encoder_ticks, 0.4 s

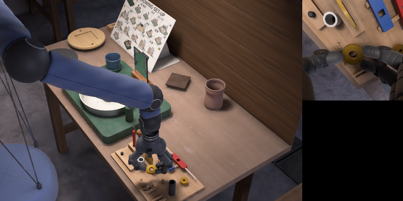R joints 68 94 -102 89 -55 1 123, 416 -881 836, 0 -1 -100, 80 -60 1, 32, tips 0 -29 159, 15 26 160, -15 25 160. Torso joints 844. Base. Camera -169 -1779 2106, 41 63 -65, 84 -55 0
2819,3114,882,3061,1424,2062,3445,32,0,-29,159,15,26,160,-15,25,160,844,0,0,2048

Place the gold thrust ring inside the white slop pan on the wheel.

2855,3214,917,3227,1351,2018,3427,17,0,-23,157,15,21,159,-15,22,159,842,0,0,2048
